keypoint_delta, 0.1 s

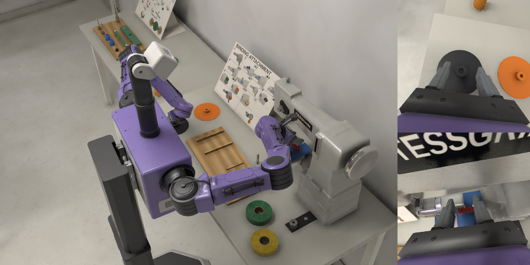R 314 1370 1337, 65 67 36, 49 0 -87, 41. L -216 1556 1703, -28 76 59, 90 0 44, 58. Base. Camera 1627, -4 70 71, 100 6 0

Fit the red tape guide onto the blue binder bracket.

R500507500505499492496499509 L500500500 B500500500
